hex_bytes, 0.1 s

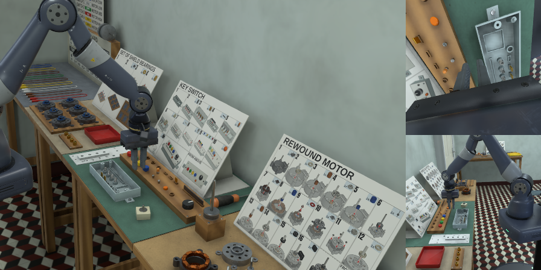R -157 670 1321, 0 100 0, -84 0 -55, 17. Base. Camera 747, 3 38 92, 100 -8 0

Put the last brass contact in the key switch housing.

8B7706803800800800D8E800800800
